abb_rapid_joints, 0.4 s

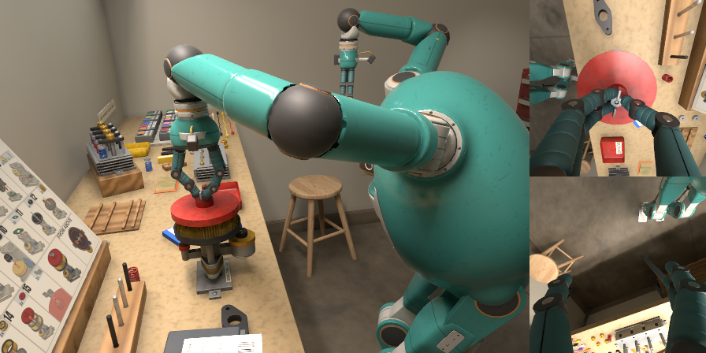R joints 103 135 -53 132 128 -101 -60, 248 -401 1081, 0 0 -100, 0 100 0, 126, tips 0 -75 146, 12 74 147, -12 74 147. L joints 124 91 -82 104 -69 98 60, 462 327 1052, 0 0 -100, 95 32 0, 5, tips 0 12 145, 12 -8 146, -12 -11 147. Torso joints 416. Base. Camera 125 1020 1374, 27 -89 -37, -96 -26 -6
T_ROB_R: MoveAbsJ [103.0,134.7,-53.2,131.7,127.9,-101.4,-60.4], vmax, fine, tool0;
T_ROB_R: g_MoveTo 126.1;
T_ROB_R: Set_thumb [0.0,-74.9,145.6];
T_ROB_R: Set_index [11.5,73.6,146.7];
T_ROB_R: Set_middle [-11.5,73.6,146.7];
T_ROB_L: MoveAbsJ [124.2,90.7,-82.5,104.0,-68.7,97.9,59.8], vmax, fine, tool0;
T_ROB_L: g_MoveTo 4.8;
T_ROB_L: Set_thumb [0.0,12.5,145.0];
T_ROB_L: Set_index [11.5,-7.7,146.1];
T_ROB_L: Set_middle [-11.5,-11.1,146.8];
Set_torso [415.9];
Set_base [0.0,0.0,0.0];

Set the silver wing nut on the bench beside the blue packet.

T_ROB_R: MoveAbsJ [102.9,134.5,-53.4,131.8,127.7,-101.2,-60.3], vmax, fine, tool0;
T_ROB_L: MoveAbsJ [126.7,90.9,-85.8,103.6,-68.2,97.1,101.3], vmax, fine, tool0;
T_ROB_L: g_MoveTo 0.4;
T_ROB_L: Set_thumb [0.0,-1.2,139.0];
T_ROB_L: Set_index [11.5,1.3,142.1];
T_ROB_L: Set_middle [-11.5,3.8,140.9];
Set_torso [417.0];
Set_base [0.1,0.0,0.0];
